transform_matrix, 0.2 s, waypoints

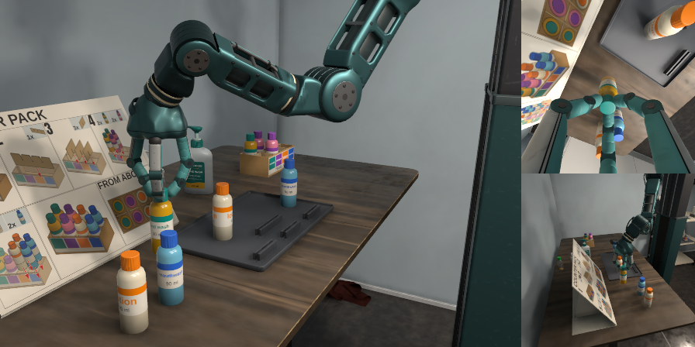R 434 329 143, 0 1 -100, -100 9 0, 19, tips 0 -19 152, 15 9 152, -15 9 152. Base. Camera 3 1009 398, 34 -90 -27, -94 -35 1
matrix: -0.091 -0.996 0.004 0.434 -0.996 0.091 0.005 0.329 -0.006 -0.003 -1.000 0.143; gripper: 0.019; thumb: 0.000 -0.019 0.152; index: 0.015 0.009 0.152; middle: -0.015 0.009 0.152
base: 0.000 0.000 0.000

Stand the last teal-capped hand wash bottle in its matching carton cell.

matrix: -0.186 -0.983 -0.003 0.439 -0.983 0.186 0.000 0.274 0.000 0.003 -1.000 0.153; gripper: 0.004; thumb: 0.000 -0.009 0.148; index: 0.003 0.002 0.146; middle: -0.002 0.001 0.145
base: 0.000 0.000 0.001
